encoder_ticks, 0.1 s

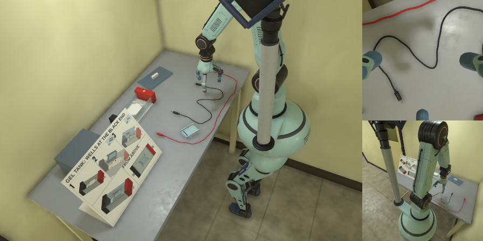R joints 5 3 139 -1 33 -47, 298 -29 153, 0 -1 -100, 74 68 -1, 101, tips 0 -61 147, 50 28 147, -50 28 147. Torso joints 310. Base. Camera -200 946 1078, 39 -55 -74, -86 -49 -9
2104,2082,3627,2041,2424,1515,101,0,-61,147,50,28,147,-50,28,147,310,0,0,2048

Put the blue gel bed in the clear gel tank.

2021,2106,3630,2038,2399,1727,106,0,-61,147,53,31,147,-53,31,147,310,0,0,2048
